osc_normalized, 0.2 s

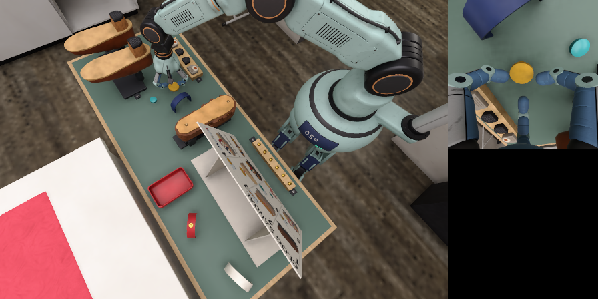R 285 -579 35, -1 1 -100, 43 -90 -1, 44, tips 0 -32 135, 25 14 132, -25 15 132. Base. Camera 594 -98 746, -31 -17 -94, -65 75 7

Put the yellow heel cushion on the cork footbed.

[0.000, 0.000, -0.003, 0.000, 0.000, 0.000, 0.32, 0.000, 0.002, -0.006, 0.018, 0.009, 0.006, -0.016, 0.009, 0.007, 0.000, 0.000, 0.000]
